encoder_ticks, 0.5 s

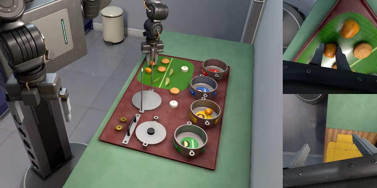R joints 147 30 -126 117 -65 41 -139, 440 -241 361, 0 0 -100, 76 65 0, 110. L joints 72 103 -103 129 -63 -15 71, 202 542 20, 0 0 -100, 65 76 0, 29. Torso joints 739. Base. Camera 950 -485 867, -48 60 -64, 78 63 1
3722,2389,619,3383,1303,2513,462,110,2862,3215,878,3510,1334,1875,2854,29,739,0,0,2048

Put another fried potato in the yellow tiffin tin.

3721,2387,618,3380,1303,2514,460,110,2880,3210,972,3543,1232,1924,2882,28,739,0,0,2048
